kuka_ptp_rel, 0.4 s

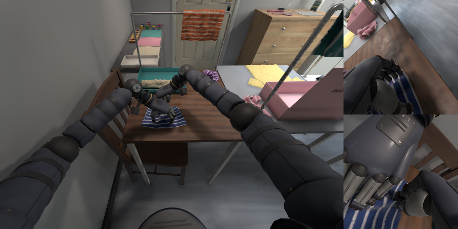R joints 69 8 -62 45 90 -71 -60, 648 -1 836, 0 1 -100, 7 100 1, 0, tips 13 43 125, 21 52 126, 2 51 126, -12 46 122, -27 49 109. L joints 56 19 -55 78 82 -77 -49, 546 9 832, 0 -1 -100, 6 100 -1, 61, tips 15 -9 125, 21 -85 125, 4 -85 125, -13 -86 121, -27 -88 109. Torso joints 637. Base. Head -4 48. Camera 129 -5 1346, 67 -5 -74, -7 -100 0

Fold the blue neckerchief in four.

R: PTP_REL {A1 0.06, A2 -1.22, A3 0.32, A4 -3.41, A5 0.21, A6 0.14, A7 -2.45}
L: PTP_REL {A1 -0.22, A2 -2.06, A3 -0.72, A4 -4.54, A5 -0.84, A6 1.24, A7 -2.73}
L: GRIP(69.6)
L: SET_thumb({thumb_x 0.0, thumb_y 3.2, thumb_z 0.0})
L: SET_index({index_x 0.0, index_y -3.0, index_z 0.0})
L: SET_middle({middle_x 0.0, middle_y -3.3, middle_z 0.0})
L: SET_ring({ring_x -0.1, ring_y -4.2, ring_z 0.0})
L: SET_little({little_x -0.1, little_y -2.8, little_z -1.1})
